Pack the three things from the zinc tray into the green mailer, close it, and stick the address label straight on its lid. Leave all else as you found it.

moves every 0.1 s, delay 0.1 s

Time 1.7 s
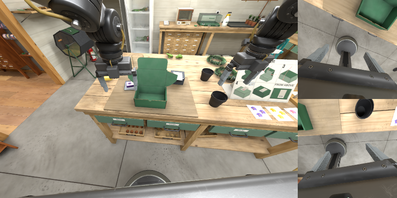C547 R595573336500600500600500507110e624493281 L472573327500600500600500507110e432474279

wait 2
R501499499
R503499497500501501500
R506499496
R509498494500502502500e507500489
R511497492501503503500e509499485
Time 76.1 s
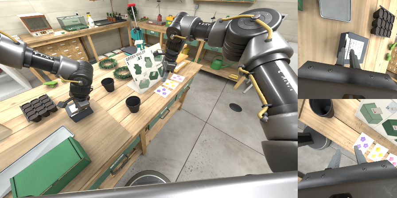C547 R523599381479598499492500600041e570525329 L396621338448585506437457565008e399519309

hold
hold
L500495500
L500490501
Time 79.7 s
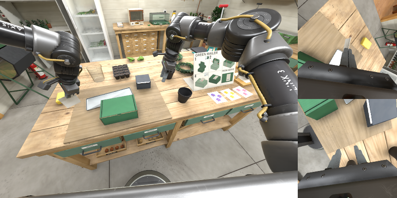C547 R523599381480598499492499600041e570525329 L394597340447585505438457566000e399503300

hold
hold
hold
hold
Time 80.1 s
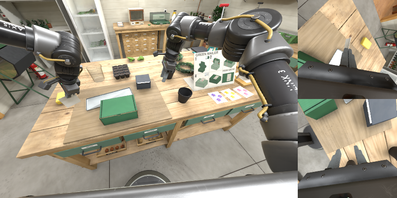C547 R523599381479598499492500600041e570525328 L394597340447585505438458566000e399503299

hold
hold
hold
hold
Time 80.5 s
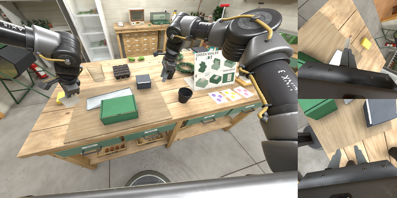C547 R523599381479598499492500600041e570525328 L394597340447585505438458566000e399503299

L508499501501502500500 B500500500
L520499502501504500500
L536497505502508501500e527492502
L548496507503511501500e540487502
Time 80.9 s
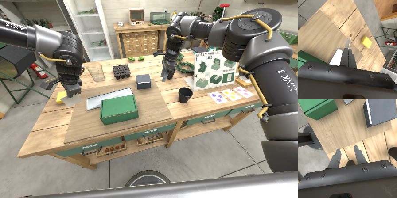C547 R523599381480598499492500600041e570525328 L398597341447585507439457567000e401503300

L555495508503512501500e544487503
L556495508503512501500
L556497509503513501500
L555499511504513501500
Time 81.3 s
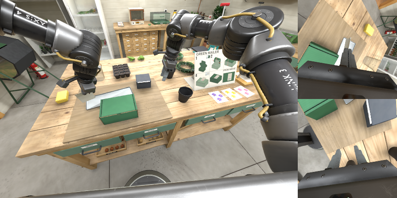C547 R523597381479598499492500600041e569523328 L418593344448583519452453574000e418496302

L555500512504513501500
L556502512504513502500
L554504512503512502500e546505504
L550505512503511502500
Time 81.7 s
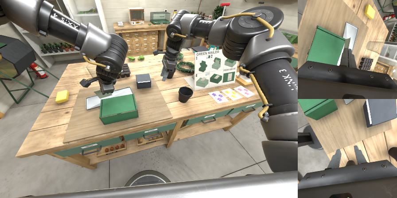C547 R523597381479598499492500600041e570524328 L441593349451581533467448579000e435497305

L537504510503508502500
L524503506502506501500
L511502503
hold
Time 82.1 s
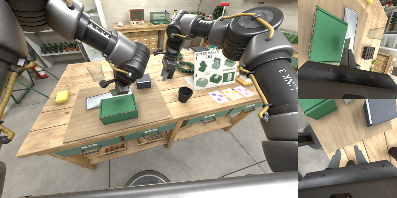C547 R523597381479598499492500600041e569524328 L457595353453578541478444580000e449500305

hold
hold
L500499500
hold
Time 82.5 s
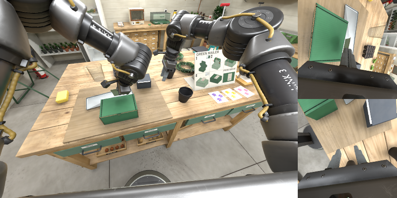C547 R523597381479598499492500600041e570524328 L458595353454578542479444580000e450500306

hold
hold
L499499500
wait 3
L500503499
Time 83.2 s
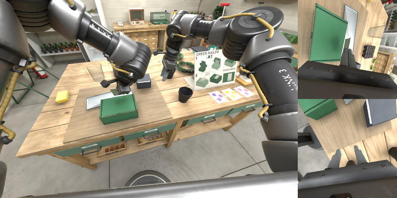C547 R523597381479598499492500600041e570524328 L458595353454578542479444580000e449500305

L500507499
L501511497501500500500
L502513495
L503512492
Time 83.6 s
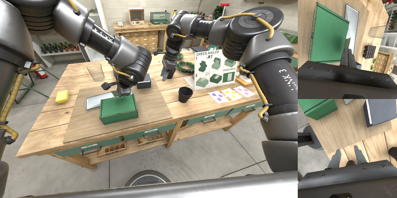C547 R523597381479598499492500600041e570524328 L458598352454578542479444580000e450501306

L503510490
L503510488
L503511489
L503511489
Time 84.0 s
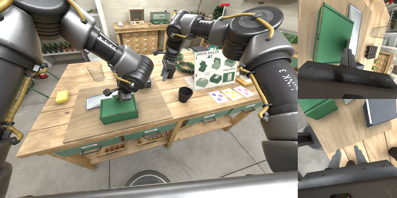C547 R523597381479598499492500600041e570524328 L459603348454578543479444580000e452504308

L502511490
L502512491
L502513492
L502514493
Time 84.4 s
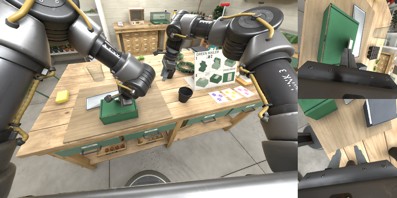C547 R523597381479598499492500600041e570524328 L460608344454578543479444580000e454507309

L501514495
L501514496
L501513497
L500510498
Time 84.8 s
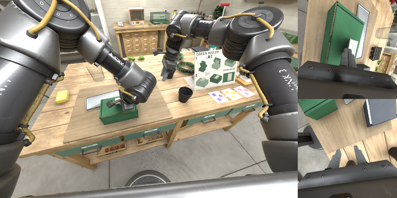C547 R523597381479598499492500600041e570524328 L461613342454578543479444580000e456511311

L500507500
L500503500
hold
hold
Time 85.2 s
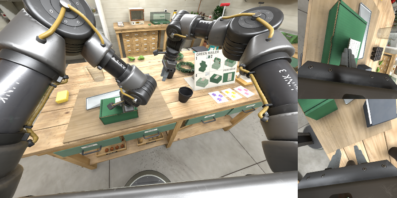C547 R523597381479598499492500600041e570524328 L461616342454578543479444580000e457514312

hold
L500499500500499500510
L500499500500499500511
L499497500
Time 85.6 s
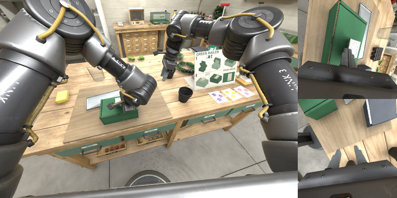C547 R523597381479598499492500600041e570524328 L461616342453578542478444580000e457514312

L499497500500500500511
L500497500
L500497499
L502495498
